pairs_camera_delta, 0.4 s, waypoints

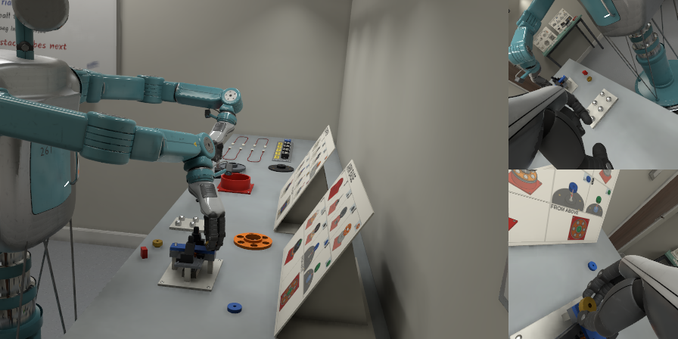R -99 167 1160, -7 97 25, 36 26 -90, 17, tips 15 31 124, 24 63 125, 6 63 124. L -130 -16 1614, -7 97 24, 28 -22 94, 20, tips 17 -22 106, 17 -72 107, 6 -43 74. Base. Camera 533, 7 -97 -24

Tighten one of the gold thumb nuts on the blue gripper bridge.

R: position x=+0 y=+0 z=+0 rotation rx=-0.6 ry=+8.2 rz=+2.1 grip=-15 thumb thumb_x=+2 thumb_y=+25 thumb_z=-10 index index_x=-2 index_y=-15 index_z=-5 middle middle_x=+0 middle_y=-12 middle_z=-5 | L: position x=+0 y=+0 z=+0 grip=+1 thumb thumb_x=+0 thumb_y=+0 thumb_z=+0 index index_x=+0 index_y=+0 index_z=+0 middle middle_x=+0 middle_y=+0 middle_z=+0 | base forward=+0 left=+0 turn_left=+0.0
